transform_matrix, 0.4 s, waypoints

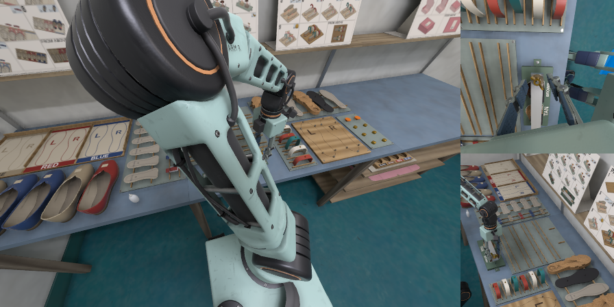R 355 -104 86, 0 0 -100, -96 -29 0, 50. Base. Camera -5 116 552, 62 -16 -77, -25 -97 0
matrix: 0.293 -0.956 0.000 0.355 -0.956 -0.293 0.002 -0.104 -0.002 -0.001 -1.000 0.086; gripper: 0.050
base: 0.000 0.000 0.000

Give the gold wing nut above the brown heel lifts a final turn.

matrix: 0.291 -0.957 0.002 0.364 -0.957 -0.291 0.002 -0.104 -0.002 -0.002 -1.000 0.146
